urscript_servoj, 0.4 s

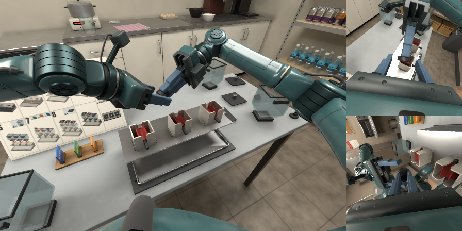R joints 80 35 -68 78 142 -88 17, 453 -58 263, -46 78 -43, 20 -38 -90, 17. L joints 98 39 -87 123 71 -45 36, 438 -33 264, 42 -71 -57, -86 -50 -1, 62. Torso joints 309. Base. Camera 112 -15 483, 73 -13 -67, -18 -98 0
servoj([1.3948, 0.6158, -1.1897, 1.3641, 2.4720, -1.5275, 0.3013]) # right
rq_move(216) # right
servoj([1.7182, 0.6813, -1.5190, 2.1405, 1.2381, -0.7827, 0.6215]) # left
rq_move(112) # left
set_torso([0.309])
set_base([0.000, 0.000, 0.0000])

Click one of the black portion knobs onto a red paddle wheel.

rq_move(224) # right
servoj([1.6925, 0.6334, -1.5342, 2.1051, 1.1852, -0.7731, 0.6453]) # left
